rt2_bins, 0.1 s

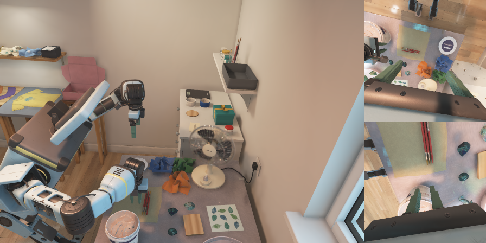R 497 -137 163, 0 1 -100, 100 7 0, 24. L 461 105 406, 0 0 -100, 0 100 0, 110. Base. Camera 683 -988 1129, 1 86 -52, 100 3 6

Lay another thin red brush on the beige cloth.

0 125 111 129 126 127 132 199 128 128 128 128 128 128 0 128 128 128
